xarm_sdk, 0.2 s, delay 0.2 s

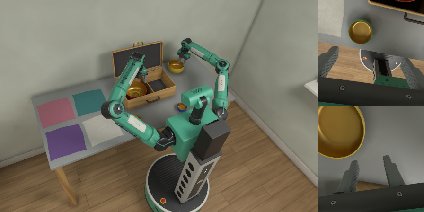R 722 -373 962, 0 1 -100, -94 -35 -1, 43. L 448 226 1175, 0 0 -100, 0 -100 0, 110. Base. Camera -589 790 2293, 53 -40 -75, -50 -86 11
right.set_servo_cartesian([722.1, -372.7, 962.4, -179.5, 0.7, -69.7])
right.set_gripper_position(332)
left.set_servo_cartesian([447.6, 225.6, 1174.8, 180.0, 0.1, 0.1])
left.set_gripper_position(850)
base.move(0.0, 0.0, 0.0)

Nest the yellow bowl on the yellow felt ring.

right.set_servo_cartesian([746.6, -414.9, 929.9, -179.6, 0.3, -69.7])
right.set_gripper_position(309)
left.set_servo_cartesian([447.4, 225.8, 1174.9, 180.0, 0.1, 0.1])
